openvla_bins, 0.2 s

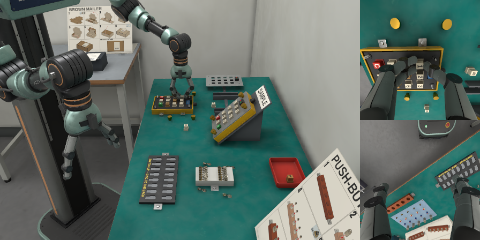R -220 91 764, 4 84 54, 59 -45 67, 126, tips 0 -75 146, 12 74 147, -12 74 147. L 9 -110 1358, 4 84 53, 99 3 -12, 11, tips 0 15 146, 12 -14 147, -12 -13 147. Base. Camera 679, -4 -84 -54

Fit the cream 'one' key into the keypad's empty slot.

128 128 128 128 128 128 255 128 128 128 128 128 128 128 128 128 128 128 128 128 128 128 32 128 129 128 128 126 127 128 126 128 128 128 128
